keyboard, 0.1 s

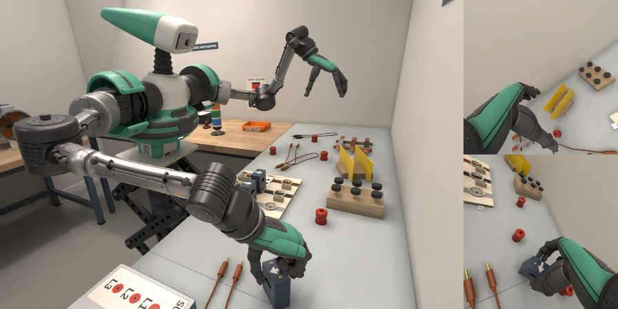R 57 359 335, -1 100 0, 96 1 29, 43, tips 15 18 124, 24 75 125, 7 76 125, -10 41 66, -21 39 59. L 316 129 883, 0 100 0, -87 0 49, 96, tips 15 12 123, 21 -106 124, 4 -106 125, -13 -107 122, -28 -104 102. Base. Camera 1216, -2 36 93, 100 6 0

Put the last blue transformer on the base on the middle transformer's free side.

R> x11 thumb 0 6 0 index 0 -5 0 middle 0 -6 0
